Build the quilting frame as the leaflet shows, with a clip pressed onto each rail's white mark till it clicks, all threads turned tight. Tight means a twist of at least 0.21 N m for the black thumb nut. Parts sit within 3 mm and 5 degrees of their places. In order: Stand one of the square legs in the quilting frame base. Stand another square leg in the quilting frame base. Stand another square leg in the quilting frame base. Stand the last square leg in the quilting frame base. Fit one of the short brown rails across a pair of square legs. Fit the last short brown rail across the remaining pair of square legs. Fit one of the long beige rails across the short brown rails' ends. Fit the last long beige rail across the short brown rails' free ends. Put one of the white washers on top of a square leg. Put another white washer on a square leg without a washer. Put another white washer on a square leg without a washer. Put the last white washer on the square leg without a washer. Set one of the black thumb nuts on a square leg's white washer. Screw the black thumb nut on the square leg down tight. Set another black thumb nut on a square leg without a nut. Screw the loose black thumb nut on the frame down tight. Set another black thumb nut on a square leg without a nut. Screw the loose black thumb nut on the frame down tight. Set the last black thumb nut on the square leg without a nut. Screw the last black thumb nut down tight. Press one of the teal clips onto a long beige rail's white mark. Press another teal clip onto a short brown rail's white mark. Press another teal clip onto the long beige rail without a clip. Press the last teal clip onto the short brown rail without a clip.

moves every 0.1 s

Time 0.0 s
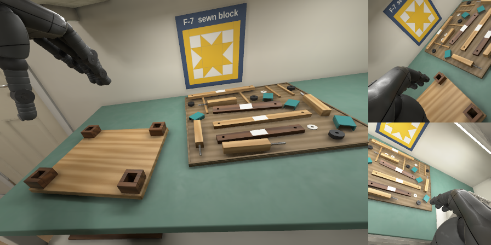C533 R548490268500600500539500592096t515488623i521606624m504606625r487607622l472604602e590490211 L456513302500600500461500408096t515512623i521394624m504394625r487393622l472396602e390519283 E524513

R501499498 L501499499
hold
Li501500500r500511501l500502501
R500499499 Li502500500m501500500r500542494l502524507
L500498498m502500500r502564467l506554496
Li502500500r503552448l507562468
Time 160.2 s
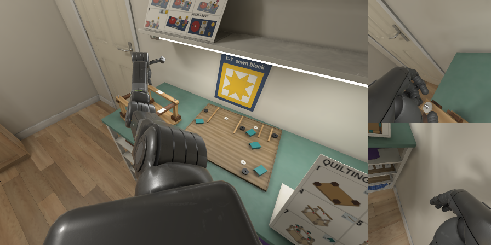C544 R588603149475597500597525501096t515488623i521606624m504606625r487607622l472604602e521560093 L452610454502599514526513404019t517477606i517430607m506456574r490460565l478462558e462589350 E579544

L554497482498505500500l501499501
L555499482498506500500
L555501482498506500500
L555502482498506500500e506510496
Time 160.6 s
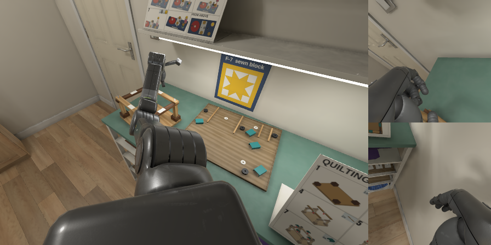C544 R587603149474597500597526501096t515488623i521606624m504606625r487607622l472604602e521560093 L470610448502599513520512403018t517477606i517430607m506456574r490460566l479461559e465596347 E579544

L555503482498506500500e506507498
L555503483497506500500
L556505482497507500500
L555505483498507500500
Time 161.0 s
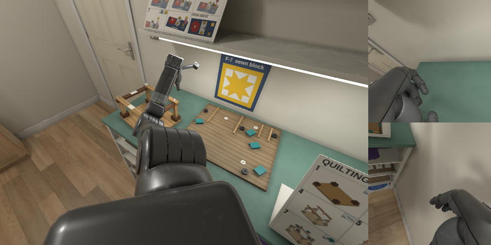C544 R587603149475597500597525501096t515488623i521606624m504606625r487607622l472604602e521560093 L495612440502600509510509401018t517477606i517430607m506456574r490460566l479461559e468599346 E579544

L555507482498507500500
L555507482498507500500
L554508483498507500500e512501504
L553509483498507500500e513500505
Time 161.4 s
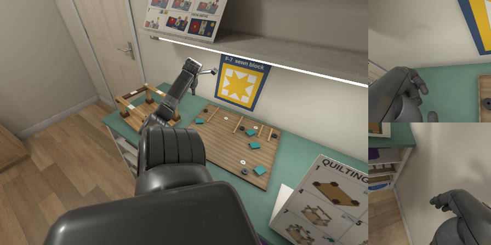C544 R587603149474597500597526501096t515488623i521606624m504606625r487607622l472604602e521560093 L517615432502600507501507400018t517477606i517430607m506456574r490460566l479461559e474601347 E579544

L553511483498507500500e515499506
L554513483498506500500
L553516483498506500500
L551518483498506500500
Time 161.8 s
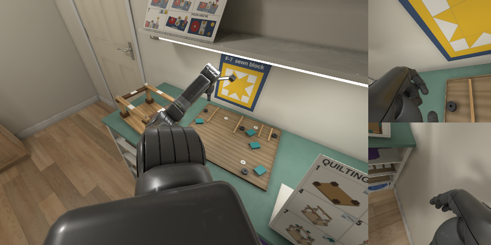C544 R587603149475597500597525501096t515488623i521606624m504606625r487607622l472604602e521560093 L538621425502600504492504400018t517477606i517430607m506456574r490460566l479461559e481601349 E579544

L549522484499506500500
L548526485499506501500
L543532486499505501500
L538536488499505500500
